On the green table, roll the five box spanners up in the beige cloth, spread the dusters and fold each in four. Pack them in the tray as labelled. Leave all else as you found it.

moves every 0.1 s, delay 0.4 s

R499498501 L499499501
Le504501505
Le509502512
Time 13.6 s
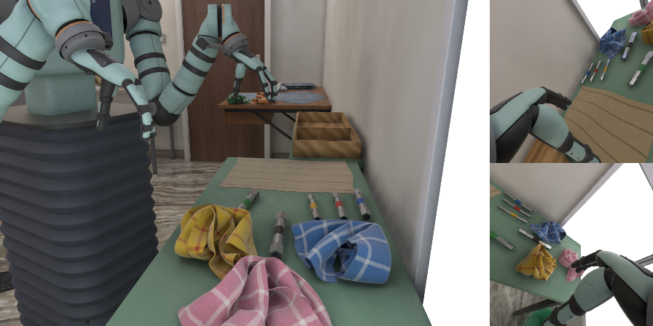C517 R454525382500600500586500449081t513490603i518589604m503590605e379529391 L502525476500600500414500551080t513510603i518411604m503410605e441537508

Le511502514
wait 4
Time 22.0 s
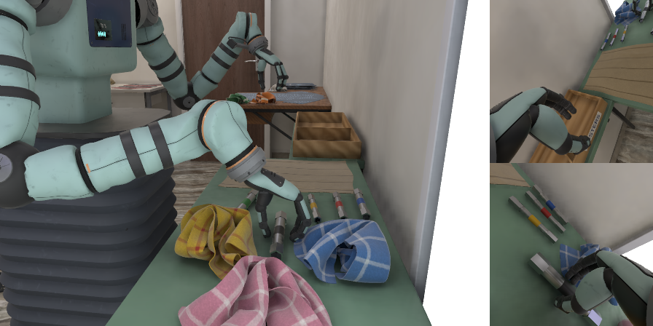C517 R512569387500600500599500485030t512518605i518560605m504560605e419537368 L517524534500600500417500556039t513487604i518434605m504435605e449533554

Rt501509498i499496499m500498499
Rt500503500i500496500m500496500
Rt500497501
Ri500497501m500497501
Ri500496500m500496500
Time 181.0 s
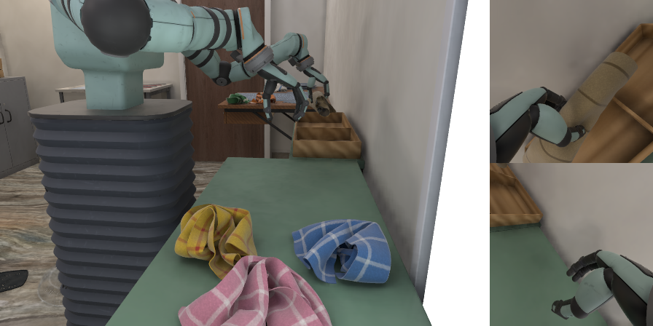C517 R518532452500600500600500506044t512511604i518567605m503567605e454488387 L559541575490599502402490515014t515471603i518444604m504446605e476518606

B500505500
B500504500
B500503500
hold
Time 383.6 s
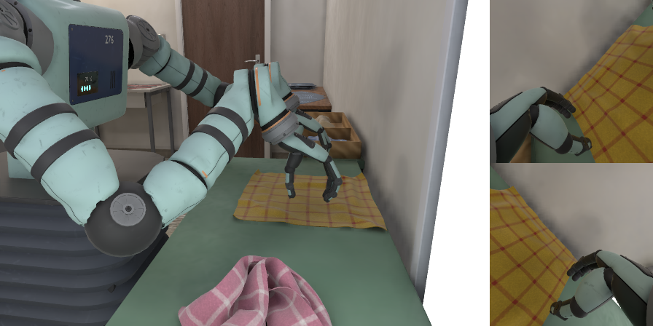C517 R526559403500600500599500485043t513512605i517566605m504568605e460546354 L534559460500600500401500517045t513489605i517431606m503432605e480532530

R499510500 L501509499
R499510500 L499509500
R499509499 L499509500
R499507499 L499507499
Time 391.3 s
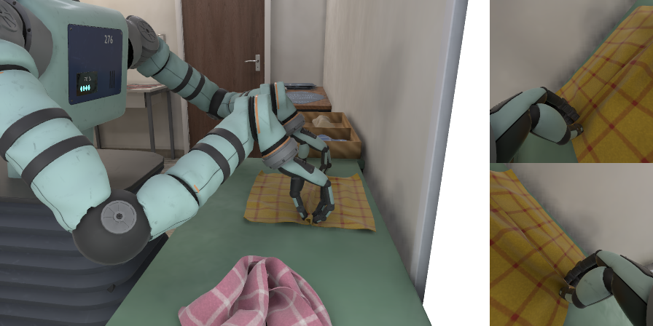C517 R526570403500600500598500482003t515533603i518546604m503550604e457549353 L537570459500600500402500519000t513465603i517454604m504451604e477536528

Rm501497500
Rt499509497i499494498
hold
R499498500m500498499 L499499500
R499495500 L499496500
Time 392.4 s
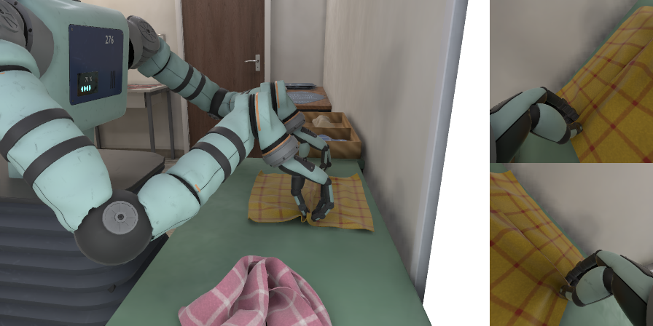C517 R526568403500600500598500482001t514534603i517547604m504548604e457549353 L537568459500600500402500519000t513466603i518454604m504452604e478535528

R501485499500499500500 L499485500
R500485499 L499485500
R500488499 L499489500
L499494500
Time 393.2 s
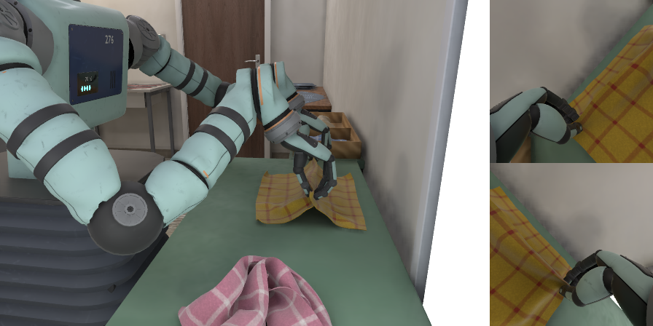C517 R527557403500600500599500484000t514534603i518547604m504547604e460547356 L537558460500600500402500519000t513465603i518454604m504451604e481531529

R500488499500499499500 L500487499
R501478499500498498500e508492500 L500477499500500499500m500503499
R501474499e510491501 L501473500500501498500
R501473498500498499500 L501473499
R501474498499498498500 L501473499500501499500i500507497
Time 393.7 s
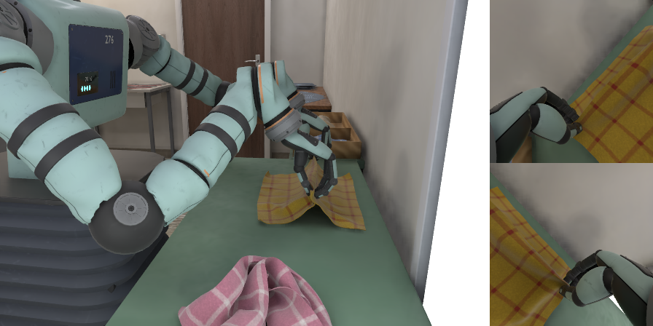C517 R527557403500600500599500484000t514534603i518547604m504547604e461546356 L537557460500600500402500519000t513465603i517454604m504452604e481530529

R502474499499499498500 L502473499500501498500t501491497
R508479498500499498500 L507479498499500498500
R513484497500499497500 L512485498499500497500
R516487496500499496500 L515487497499500496500t501490497
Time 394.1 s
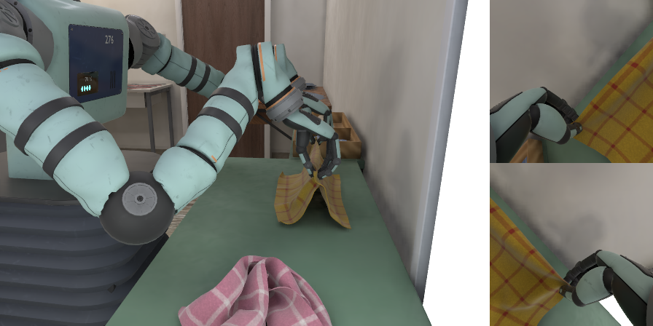C517 R529544402503600500599497487000t515534603i518547604m504547604e465543357 L539544460502600500402502521000t513465603i517454604m503452604e485524529

R516488496500499496500 L515488497500500496500m500504499
R514492497499499496500 L514491497500500497500
R512496497499500496500 L512496497499500497500t501490496
R511498497500500496500 L511498498499500496500i500508497m501505498
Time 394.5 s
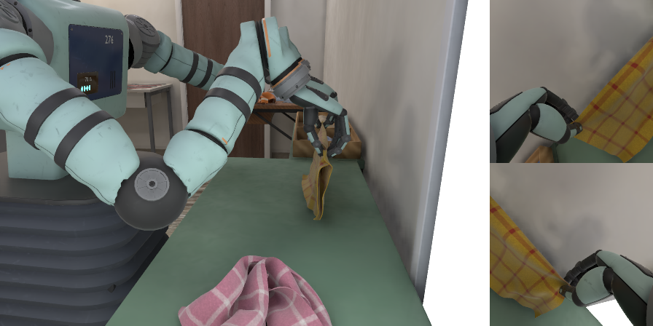C517 R534537401507600499599493489000t515534603i518547604m504547604e469538357 L544537459507600499402507521000t513465603i517454604m503452604e488521528

R511499498500500497500 L511498498499500496500
R506498499500500498500 L507499498
R501498499
L498498500500500499500
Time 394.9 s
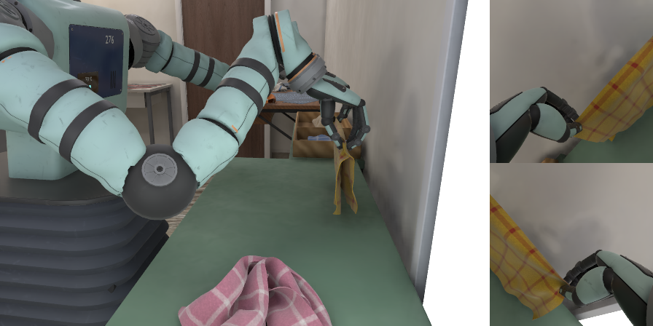C517 R541536400512599498599488490000t515534603i518547604m504547604e471535355 L550535458511599498403511521000t513465603i518454604m503452605e489521525

hold
hold
hold
hold
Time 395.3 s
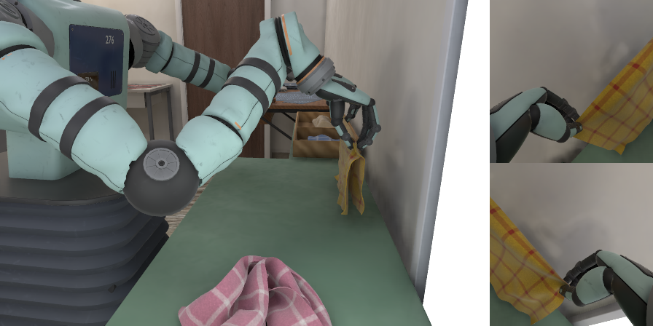C517 R543536400514599498598486490000t515534603i518547604m504547604e472534355 L552535457513599497403514521000t513465603i518454605m504452605e489521525

hold
hold
hold
hold
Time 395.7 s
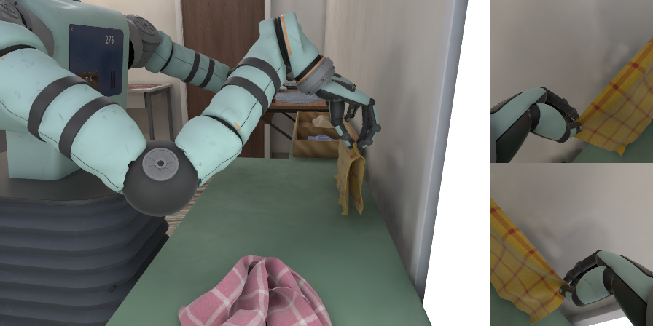C517 R543535400514599498598486490000t515534603i518547604m504547604e472534355 L552535458513599497403514521000t513465603i518454605m504452605e489521525

hold
R491502501500500498500 L492502501500500498500
R484506502500500496500 L484505502500500497500
R481506502500500496500 L481506502499500496500
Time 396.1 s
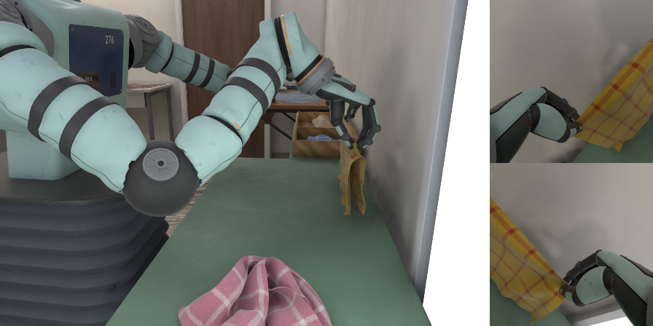C517 R543535400514599498598486490000t515534603i518547604m504547604e472534355 L552535458513599497403514521000t513465603i518454605m504452605e489521525

R481506502500500497500 L481507502499500496500
R482507503500500497500 L482507502499500497500
R482508503500500496500e489509493 L483507502500500497500
R483510502499500496500 L483509502500500496500
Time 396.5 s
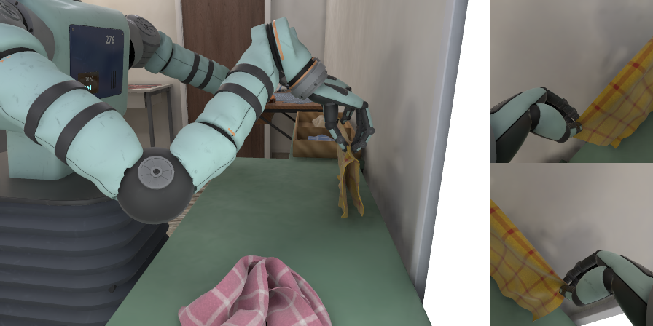C517 R539537400518598498598482489000t515534603i518547604m504547604e468538354 L548537458517599497404517521000t513465603i518454605m504452605e486524528

R483512502499500496500 L483512502499500495500
R482513502500500495500 L482513502499500495500
R482513502500500495500 L482513502499500495500
R483514502500500495500 L483514502499500495500
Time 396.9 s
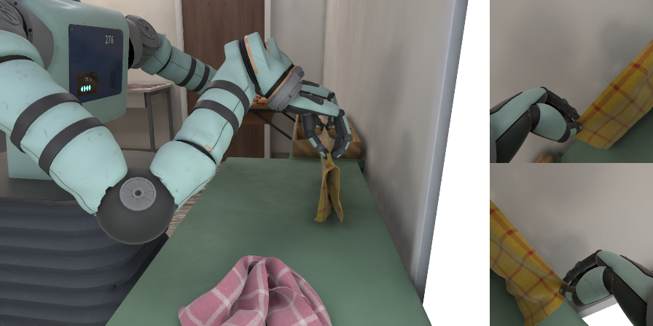C517 R531541402524597498597476490000t515534603i518547604m504547604e462543351 L541541459523597496405523520000t513465603i518454605m504452605e480528532

R483514502499500495500 L483514502499500496500
R483514502499500496500 L483514502499500496500
R483514503500500496500 L483514503499500495500
R482514502500500495500e487504490 L482514503499500495500
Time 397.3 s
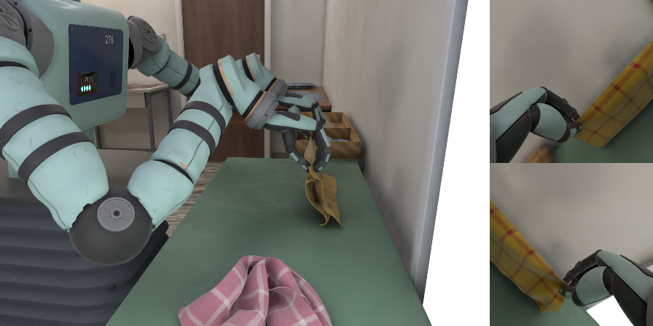C517 R524548403532595497594468490000t515534603i518547604m504547604e455548348 L533548461531595494407532520000t513465603i518454605m504452605e472534536

R481515502499500495500 L481515502499500495500
R481516502499500495500 L481516502499500495500
R482515503500500495500 L482515502499500495500
R482515503500500495500 L482515503499500494500
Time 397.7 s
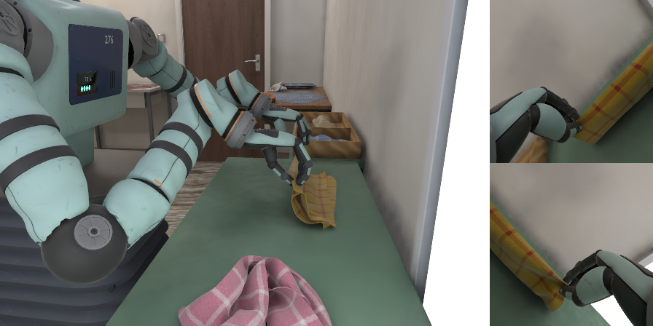C517 R517554404538593497592462490000t515534603i518547604m504547604e449551344 L527554462537593492409538519000t513465603i518454605m504452605e463539539

R482515502499500495500 L482515503499500495500e480504506
R486511501 L486510502500500497500e487502504
R490506501500500499500 L490506501500500498500e492502502
R492504501500500499500 L492504500e493501502
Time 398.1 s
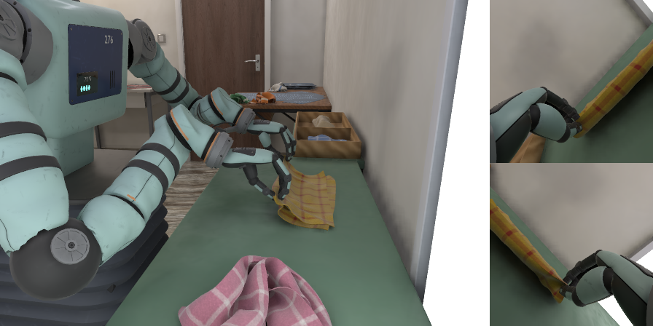C517 R510562405545589496589455490000t515534603i518547604m504547604e442554342 L519561463544589491413545519000t513465603i518454605m504452605e453542542

R493503501500500499500 L493503501500500499500e494501501
R495501500 L495501500
L497499500
hold
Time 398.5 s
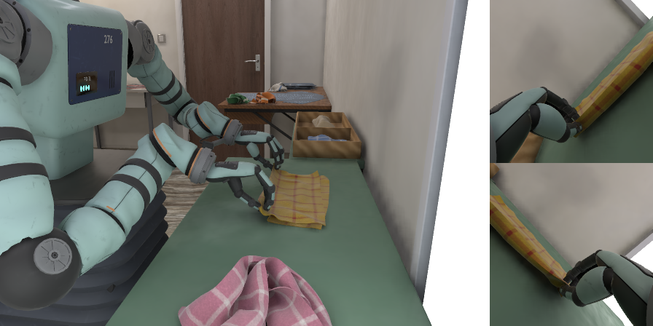C517 R504566406549587495586450491000t515534603i518547604m504547604e438555341 L513566464548587490415549518000t513465603i518454605m504452605e448543543

hold
R498499500500500503500 L499499500500500503500
R496498501500500506500 L497499500501500507500t501492497i499506498m500504498
R496498501501499507500t499506498i499495498m500499500 L497499500502500508500t500499499i499501499m500501499
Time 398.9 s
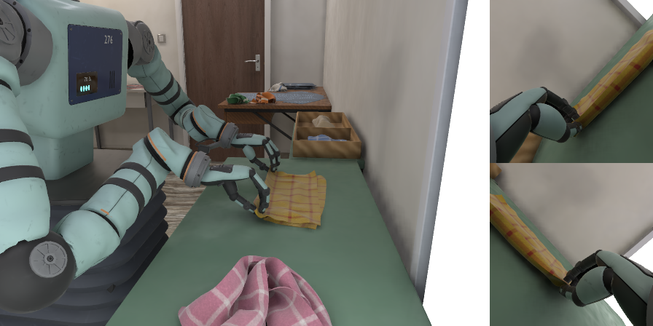C517 R503567406550587495586450491000t515534603i518547604m504547604e437556341 L512567464549587490415550518000t513465603i518454605m504452605e447543544

R497499500501500508500t499498500i500501500m500503501e502500503 L497499500502500507500t500506501i499496500m500498500
R497499500501500508500t498491501i500506501m500506501 L496499500502500507500t500510501i500492500m500494500
R497498500501500507500t498492502 L496498500501500508500i500494501m500496501
R496499500500500507500t499490502i500508501m500507501 L497499500501500508500t500509501i500493501m500494501
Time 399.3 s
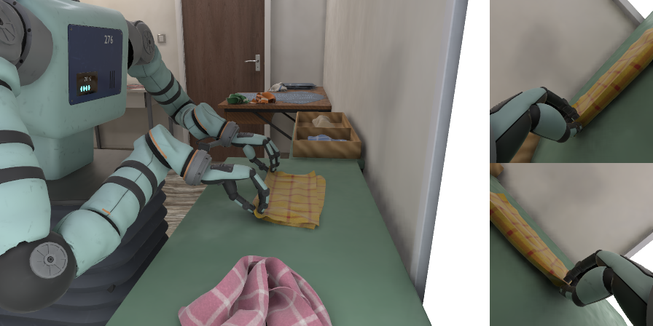C517 R502567407544590496589456491000t515534603i518547604m504547604e437557342 L511567464543590491412544519000t513465603i518454605m504452605e448543543

R496499500500500508500t500496500i500503500m500503500 L497499500502500508500t500504500i500497500m500497500
R496499500501500508500t500494500i500505500m500505500 L495498500502500507500t500505500i500495500m500494500
R495499500501500507500t500499500i500501500m500501500 L494498500501500507500t500502500i500498500m500498500
R493498501501500506500t500494500i500506500m500505500 L494499500501500507500t500505500i500495500m500495500
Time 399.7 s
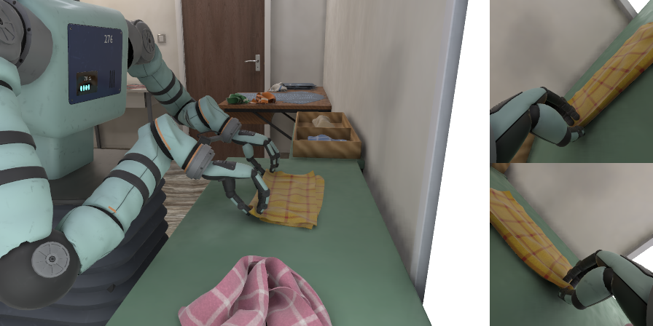C517 R501567407533594497594466490013t513527604i518552605m504553605e437558345 L510568464532594493408533520014t513474604i518447605m504447605e450543543

R493499501500500506500t500498500i500502500m500502500 L493499501502500506500t500503500i500498500m500498500
R494499500500500506500t500494500i500506500m500506500 L493499501502500506500t500506500i500494500m500495500
R494499500501500506500t500498500i500501500m500502500 L494498500501500506500t500503500i500498500m500498500
R494498501501501506500t500495500i500504500m500504500 L494497500501500506500t500504500i500496500m500496500
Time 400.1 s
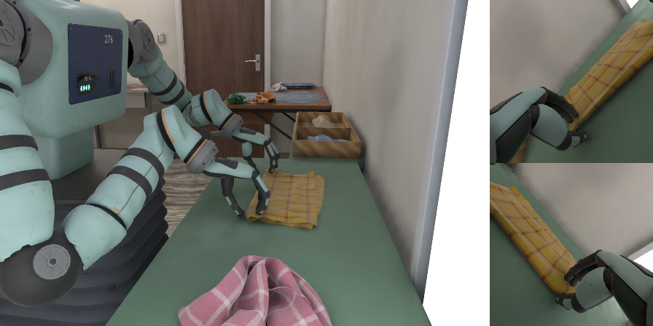C517 R498568407521598498597479490024t513521605i518558605m504558605e435560349 L507568465520598495404521521025t513479604i518442605m504442605e452543541

R494496501500501505500t500498500i500502500m500501500 L494496500501500505500e507498499
R495492500500500503500t500496500i500504500m500503500 L495492500501500504500t500503500i500497500m500497500
R497487500500500502500t500498500i500502500e502502512 L497487500i500498500m500498500
R498485500500500502500t500497500i500503500m500503500 L498485500501500502500t500502500i500498500m500498500e505501495
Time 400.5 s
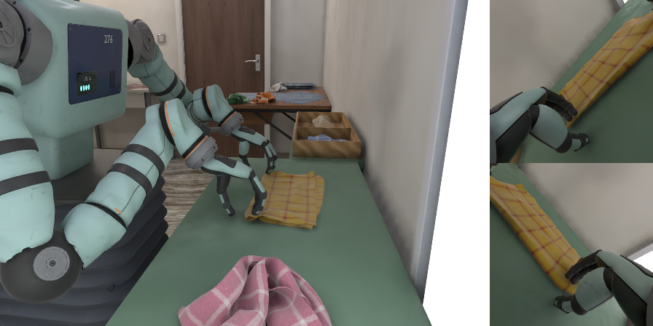C517 R496568408513599499599487490032t512517605i518562605m504562605e433562354 L505568465512599497403512521033t513484604i518438605m504438605e453543541

R499486500500500502500 L499487500501500502500e503505493
R499491500i500501500 L499492500e502504495
L499496500e501502498
R499499499500500500500
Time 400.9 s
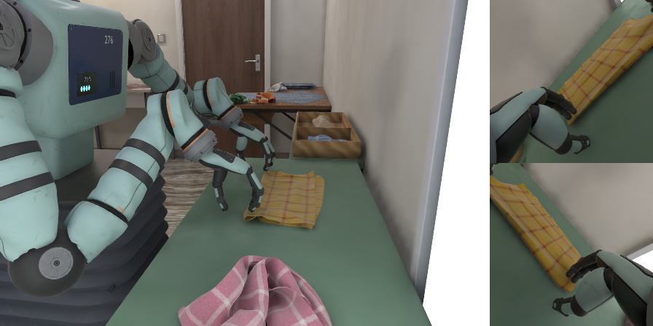C517 R494563408507600499599493490040t512513605i518565605m504565605e433563360 L503563466506600498402507521040t513487604i518434605m504434606e456543540

L499498499500500500500
hold
Re503498497
Re514491483
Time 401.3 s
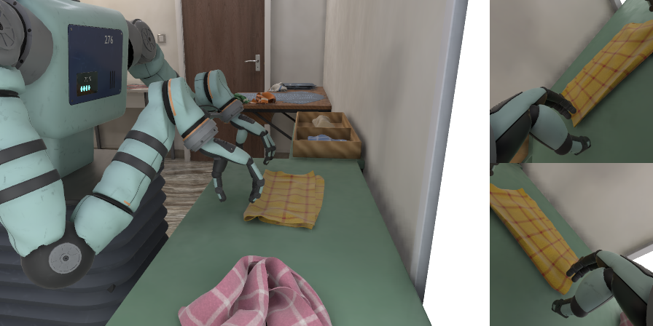C517 R494561408506600499599494490042t512512605i518567605m504567605e433564363 L503562466505600499402506521041t513487604i518434605m504434606e457544538

R499498500e528482469
Re535475463
Re538468464
Re540461466
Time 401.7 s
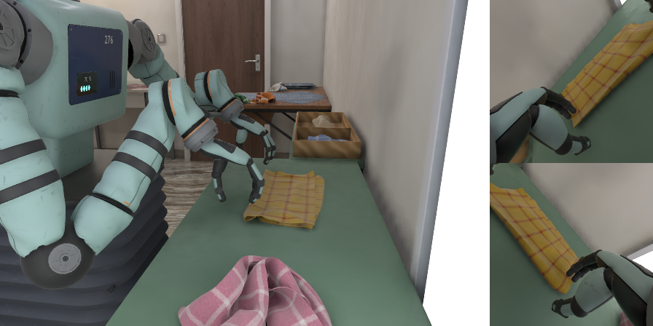C517 R494561408506600499599494490042t512512605i518567605m504567605e436562360 L503561466505600499402505521041t513487604i518434605m504434606e457544538

R499498500e541454470
Re541447475
Re539442481
R499498499e529453489
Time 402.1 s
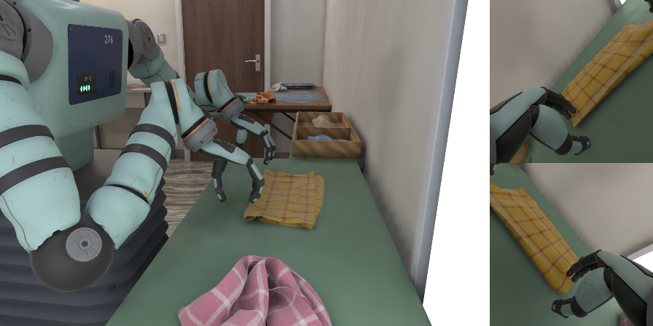C517 R494561408506600499599493490042t512512605i518567605m504567605e452549344 L503562466505600499402505521041t513487604i518434605m504434606e457544538

Re513477495
hold
hold
hold
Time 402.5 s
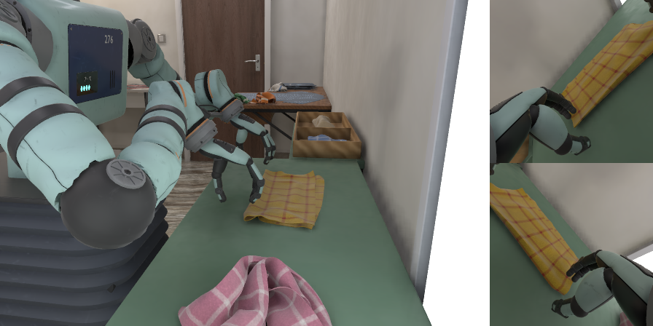C517 R494562408507600499599493489042t512512605i518567605m504567605e467527336 L503562466505600499402505521041t513487604i518434605m504434606e456544538

R502494493500497500500 L502498494500507500500t500501500i500499500m500499500
R505490486500493501500 L505497489501514500500t500502500i500498500m500498500
R506489483500492501500 L505497487501517500500
R506489483500493500500 L505497487500517501500t500502500i500498500
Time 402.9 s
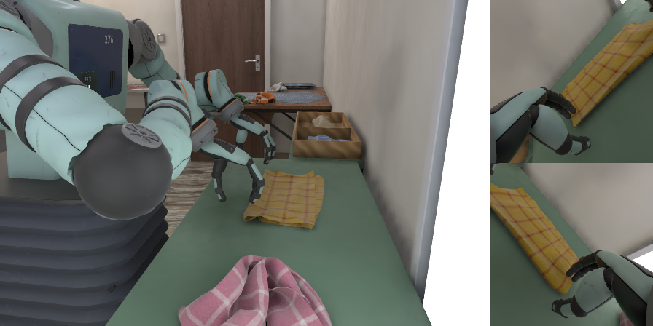C517 R494561408506600499599494490042t512512605i518567605m504567605e468526336 L503562466505600499402505521041t513487604i518434605m504434606e456544538

R506489483500493501500 L505497488500517501500m500499500
R506489484500492501500t500501500i500499500m500499500 L505497488500517500500t500502500m500499500
R506489484500492500500 L505497488500517500500i500499500
R506489484500493500500 L505497488500517500500i500499500m500498500
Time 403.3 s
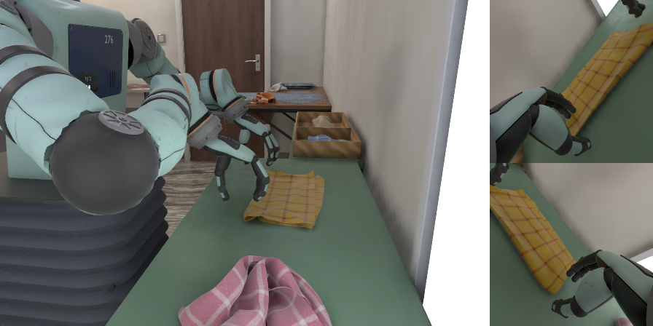C517 R496558402505600500600495499042t512512605i518567605m504567605e465519327 L505561461505600499409505541044t512489604i518432605m504432606e461540539

R506489483500493501500 L505497487500517500500i500499500
R506489483500493501500 L505497488500517501500t500502500i500498500
R506490484500492501500 L505497488500517501500
R506490484500492501500 L505497488500517500500m500499500
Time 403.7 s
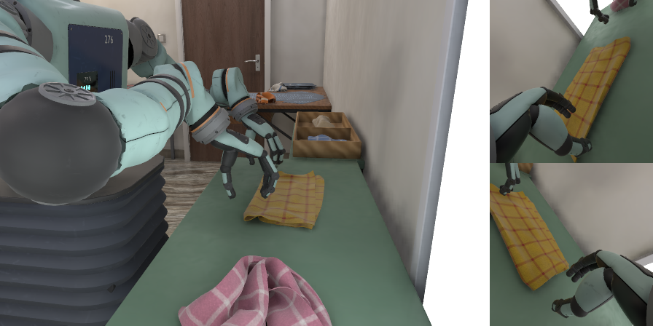C517 R500553394504600500599496512041t512513605i518566605m504566605e459513318 L508560455503600498425504566047t512491604i518431605m504431606e466536539

R507489484500493500500 L505497488500517500500i500499500
R507489484500493500500 L505497488501517500500t500502500i500499500m500498500
R506489484500493501500 L505497488501517500500i500499500
R506490483500493501500 L505497488500517501500i500498500m500498500
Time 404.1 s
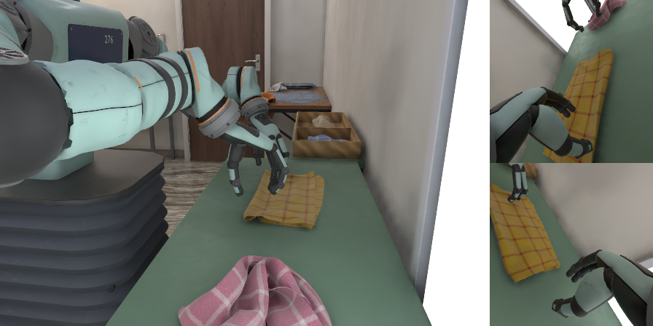C517 R503550387502600500597498523040t512513605i518566605m504566605e453506311 L511560450502600498442503582050t512492604i518429605m504430605e472533537

R506489484500492501500 L505497488500517501500e513500485
R506489484500493501500t500501500i500499500 L505497488500517500500t500501500
R506489484500493500500m500499500 L505497488500517500500i500499500m500499500
R506489484500492500500 L505497488501517500500t500502500i500499500m500498500
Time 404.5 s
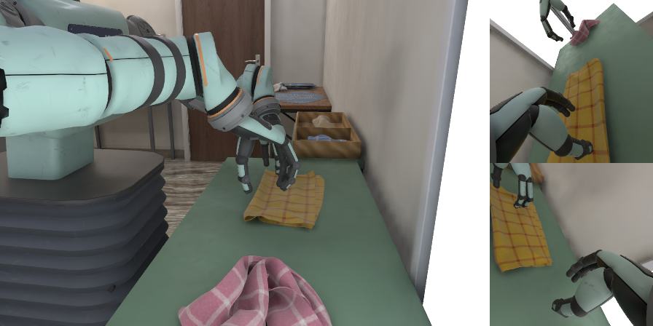C517 R506545379501600500594499535040t512513605i518566605m504566605e447500306 L514559444501600499469501595053t512494604i518428605m504428605e478531532

R506489484500493501500 L505497488501517500500i500499500
R506490484500493501500 L505498489500516500500m500499500
R504492487500494500500 L504504491500512500500
R501494489500495500500 L503511493500508500500
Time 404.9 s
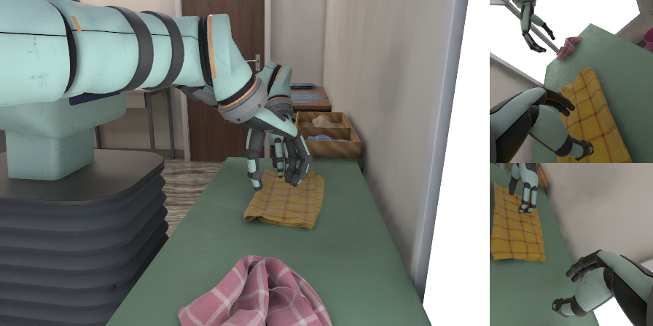C517 R509541373501600500590499544039t512514605i518565605m504565605e442495303 L516559439500600499492501600055t512494604i518427605m504426605e484530525

R500495489500495500500 L503513494500507500500
R500496489500496500500 L502512494500506500500
R499498492500497500500 L501510496
R498499495500497500500 L500508499
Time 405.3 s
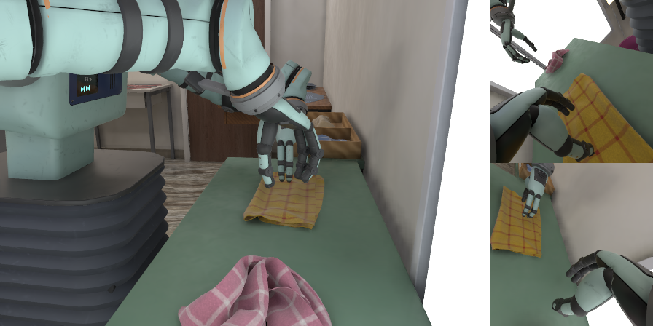C517 R512537365500600500584500554039t513514605i518565605m504565605e439492302 L519561434500600500515500599057t512496604i518426605m504425605e488530518

R498498495499498500500 L499507501500500499500
R498498496499498500500 L499506501
R499498498
hold
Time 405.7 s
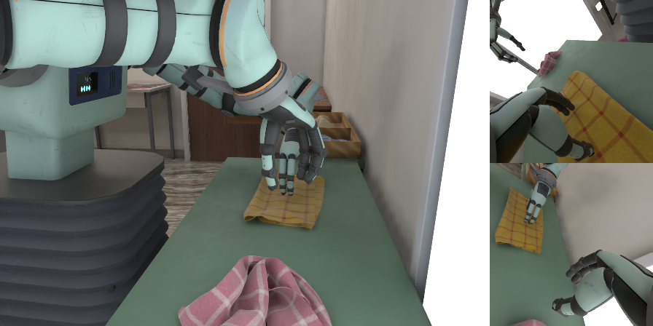C517 R512537362499600501581500558039t513514605i518565605m504565605e436491301 L520566432499600500521500598057t512496604i518426605m504425605e488532515

L499499501
hold
hold
hold
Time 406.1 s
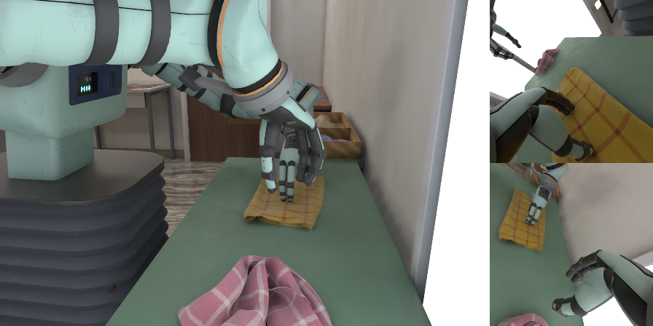C517 R512537360499600500580501560039t513514605i518565605m504565605e435490301 L520568432500600500521500598057t512496604i518426605m504425605e487533515

R498499501
R498499502
L499498502
hold
L499499501
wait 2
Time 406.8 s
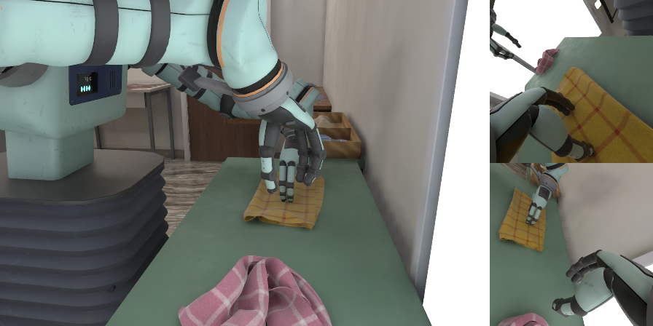C517 R511537360499600500580501560039t513514605i518565605m504565605e436490301 L519569432500600500521500598057t512496604i518426605m504425605e487533515

L499500500
L499501500
L499502501
L500502501
L500502501
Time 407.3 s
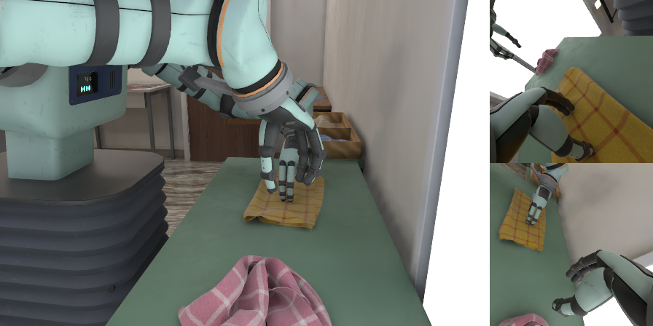C517 R511537360499600500580501560039t513514605i518565605m504565605e436490301 L519569432500600500521500598057t512496604i518426605m504425605e487533515

Lt500496500i500502500m500501500
Lt501492500i500505500m500502500
L499501501t501487500i499508500m500504500
Lm500504500
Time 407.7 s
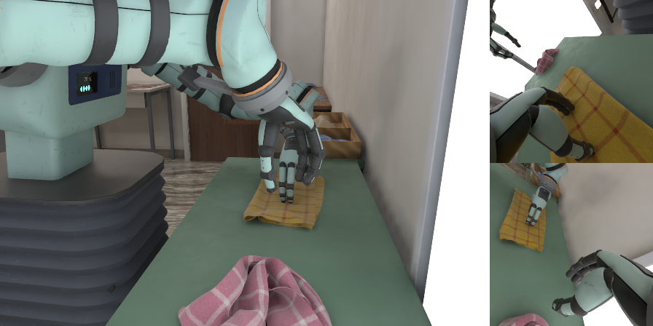C517 R511537360499600500580501560039t513514605i518565605m504565605e436490301 L520569432500600500521500598057t512496604i518426605m504425605e487534515

Lt501489499i500508500m500506500
Lt500493499
Lt500497500i500504500
Lt500503500i500500499m500501500
L499501501t500507501i500497500m500499501
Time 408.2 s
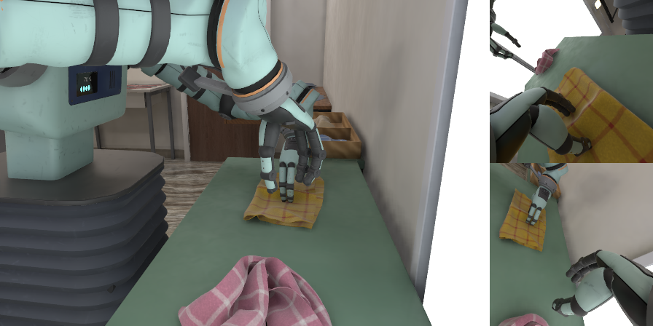C517 R511537360499600500580501560039t513514605i518565605m504565605e436490301 L519569432500600500521500598041t513485604i517433605m504430605e487534515

Lt500508500i500496500
Lt500508501
Lt500506500i500497500
Lt500505500m499498500
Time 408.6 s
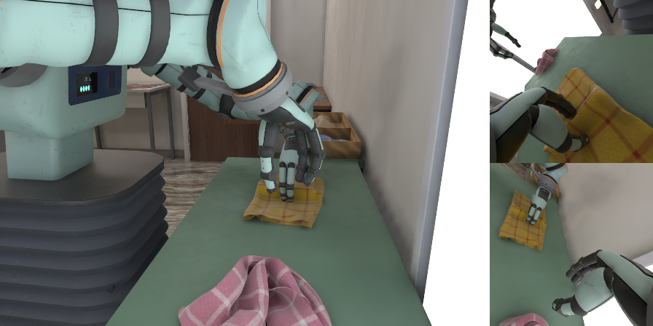C517 R511537360499600500580501560039t513514605i518565605m504565605e436490301 L519569432500600500521500598039t513485604i518433605m504432605e487534515

hold
Lt500497500i500502500m500501500
Lt500489500i500506500m500503500
Lt501482498i500510499m500505499
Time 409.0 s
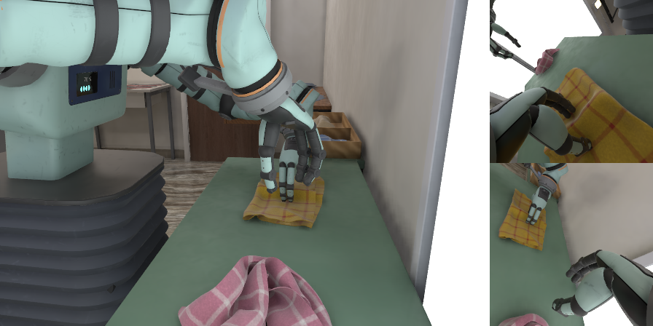C517 R511537360499600500580501560039t513514605i518565605m504565605e436490301 L519569432500600500521500598048t513492604i517431605m503432605e487534515

L499502500t501479496i500512498m500507499
Lt501482496i500511498m500507499
L499500501t501493499i500506500m500505500
L500500501t500500501
L499501501t499507502i500497501m500499501
